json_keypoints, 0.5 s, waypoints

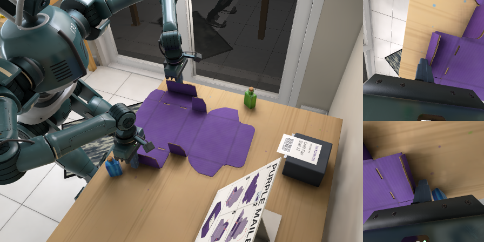R 435 -203 31, 1 -8 -100, 1 -100 8, 0. L 435 181 44, 3 7 -100, 1 -100 -7, 0. Base. Camera 854 -636 852, -31 59 -74, 92 38 -9
{"right": {"points": [433.3, -193.8, 150.3, 434.5, -193.4, 29.9, 434.7, -213.3, 31.5]}, "left": {"points": [431.4, 172.1, 164.1, 434.9, 170.8, 43.7, 434.6, 190.7, 45.1]}, "base": [0.0, 0.0, 0.000]}

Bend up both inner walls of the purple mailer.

{"right": {"points": [434.6, -176.1, 130.3, 435.4, -175.2, 9.9, 435.5, -195.1, 11.4]}, "left": {"points": [429.1, 154.2, 130.6, 430.5, 153.0, 10.2, 430.4, 173.0, 11.6]}, "base": [-0.1, 0.0, 0.000]}
